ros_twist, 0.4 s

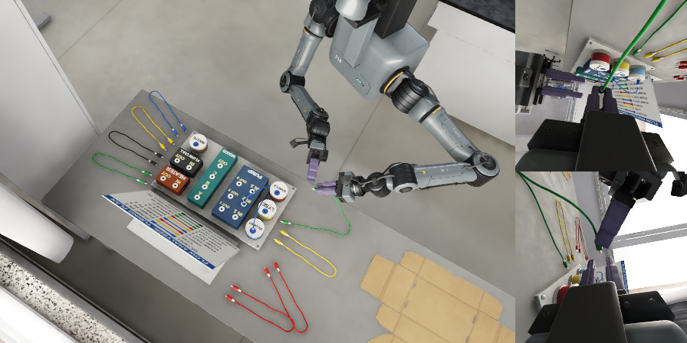R 470 263 905, 71 70 0, 0 0 100, 20. L 476 321 917, 57 -58 -58, 71 70 0, 11. Base. Camera 1021 625 2249, -27 -33 -91, -83 56 4

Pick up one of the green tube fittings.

right_twist: {linear: {x: 0.034, y: 0.034, z: -0.001}, angular: {x: 0.00, y: 0.00, z: 0.00}}
right_gripper: {position: 0.020}
left_twist: {linear: {x: 0.000, y: 0.000, z: 0.000}, angular: {x: 0.00, y: 0.00, z: 0.00}}
left_gripper: {position: 0.000}
cmd_vel: {linear: {x: 0.000, y: 0.000}, angular: {z: 0.000}}
